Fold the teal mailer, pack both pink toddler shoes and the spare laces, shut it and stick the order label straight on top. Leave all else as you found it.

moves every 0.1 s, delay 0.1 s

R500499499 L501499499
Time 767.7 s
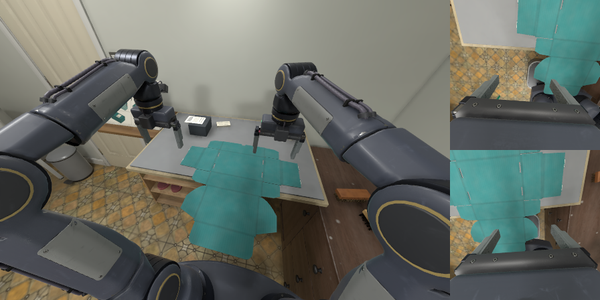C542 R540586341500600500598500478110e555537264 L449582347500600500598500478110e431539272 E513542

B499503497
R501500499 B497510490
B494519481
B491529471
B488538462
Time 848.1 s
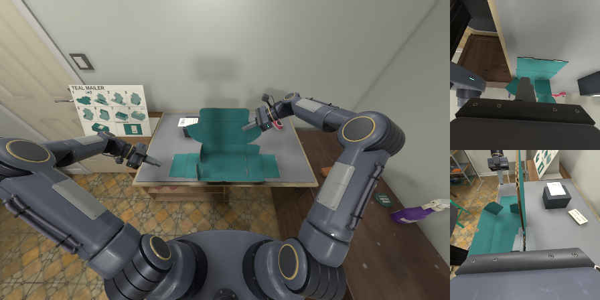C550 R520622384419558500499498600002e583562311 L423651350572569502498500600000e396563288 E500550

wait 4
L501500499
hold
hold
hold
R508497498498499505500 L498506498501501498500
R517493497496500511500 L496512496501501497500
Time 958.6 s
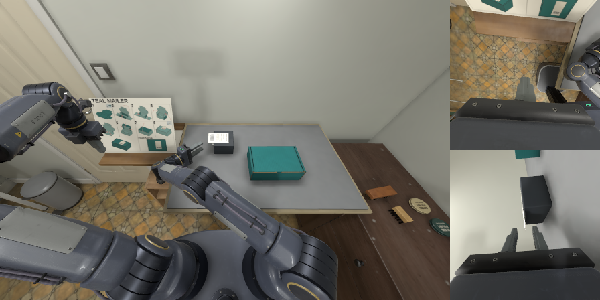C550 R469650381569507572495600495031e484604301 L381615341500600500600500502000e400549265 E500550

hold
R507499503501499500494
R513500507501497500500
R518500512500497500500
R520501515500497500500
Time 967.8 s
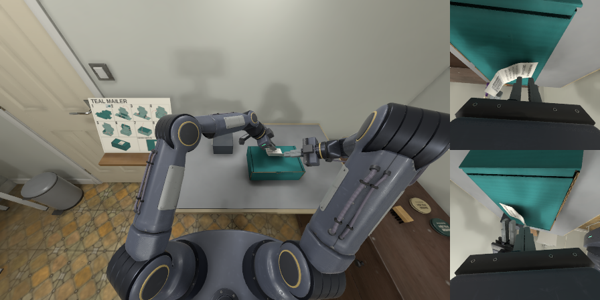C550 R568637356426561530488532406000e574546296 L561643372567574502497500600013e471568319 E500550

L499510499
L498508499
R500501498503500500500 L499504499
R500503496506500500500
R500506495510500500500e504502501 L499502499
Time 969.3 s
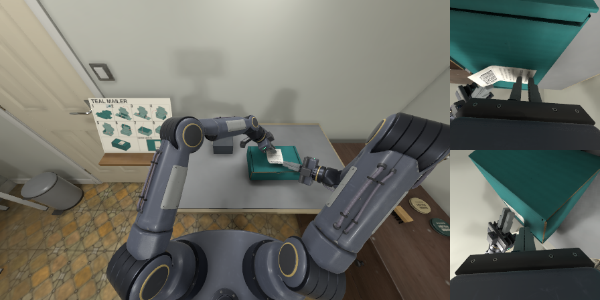C550 R568646351426534558487578439000e587554300 L562648372567574502497500600012e472571321 E500550

hold
R498502497499499500500
hold
R502501494
R507498489
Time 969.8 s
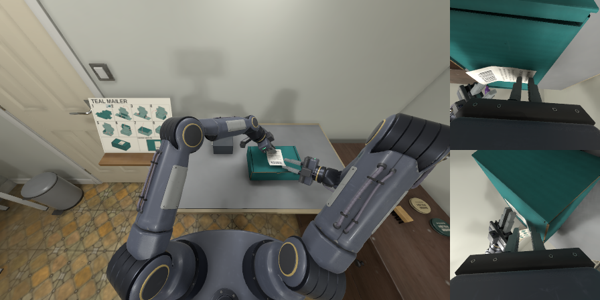C550 R569645351426533559487579440023e587554300 L562648372567574502497500600012e472571321 E500550

R515495483
R522492480499500499538
R525476484e499488483 L499497499
R525456491499499500540 L499491499
R524443494499499500540 L499489486
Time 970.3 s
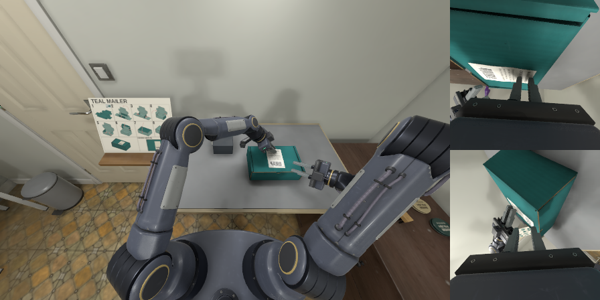C550 R578640344426533558487578439026e588551294 L562648372567574502497500600013e472571321 E500550

R525440494500500500539 L499494466
R522448494 L499503466
R517459496 L499510483
R510474499 L499510497
R503488500 L499505500
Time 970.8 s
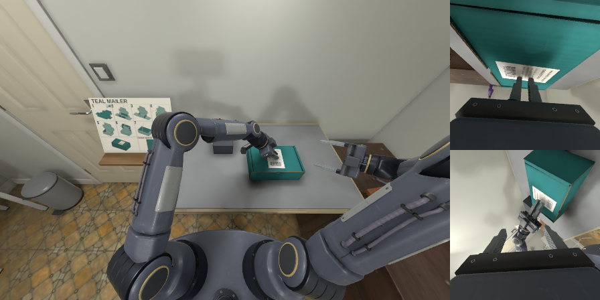C550 R590613342426534558488578438079e585541276 L563648361567574502497500600013e470565318 E500550

L499497499
R499499499 L499491499
L500490487
L500495468
L499502467
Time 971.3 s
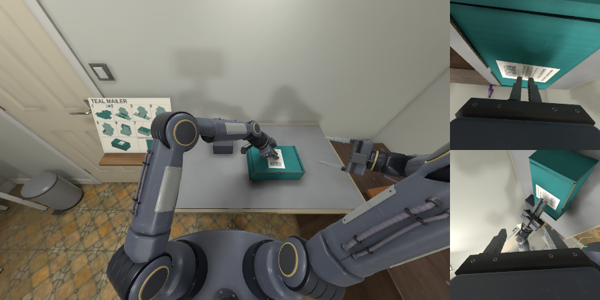C550 R592610342426534558487578438079e584540275 L563646359567574502497500600013e469563316 E500550

L499509484
L499510496
L499505500500500500511
L497494500
L495482502500500500526
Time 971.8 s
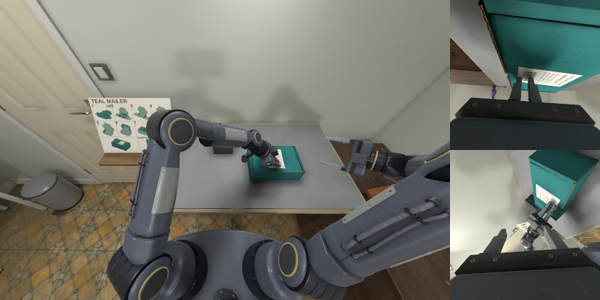C550 R592610342426533558487578439079e585540275 L563649351567574502497500600012e469561314 E500550

L487471510
L474467521500500500524e479491497
L464468529
L461470532500500500516
L460471533
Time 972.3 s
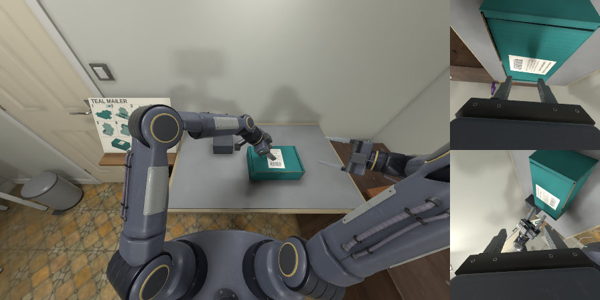C550 R592610342426533558487578439079e585540275 L553635360567574502497500600053e460556312 E500550

L459471534500500500513
L459472534
L458472534
L463476529
L472481522
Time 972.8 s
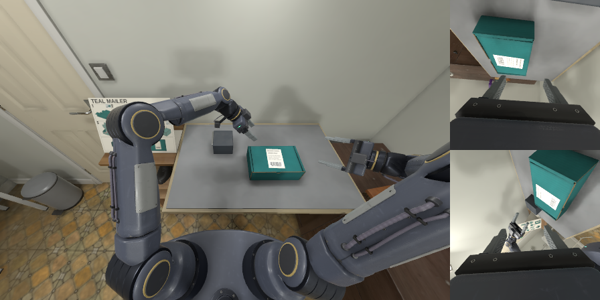C550 R592610342426533558487578439079e585540275 L531620378567574502497500600080e450556313 E500550

L483488514
L492495506
hold
hold
hold
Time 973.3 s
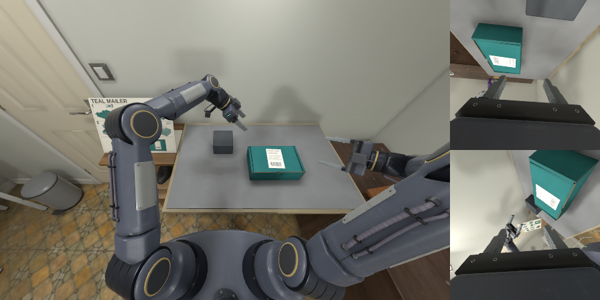C550 R592610342426533558487578439079e585540275 L523615385567574502497500600080e448558314 E500550

hold
hold
hold
hold
hold
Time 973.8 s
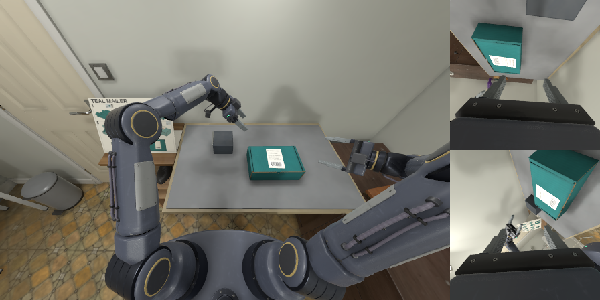C550 R592610342426533558487578439079e585540275 L523615385567574502497500600080e448558314 E500550

hold
hold
hold
hold
hold
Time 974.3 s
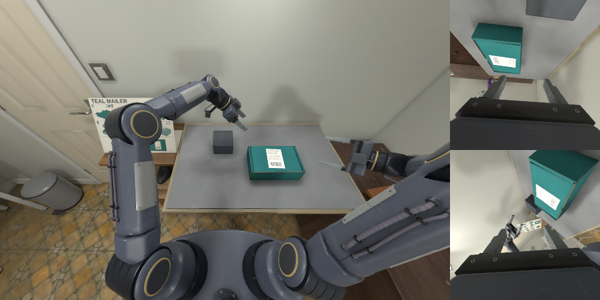C550 R592610342426533558487578439079e585540275 L523615385567574502497500600080e448558314 E500550

done
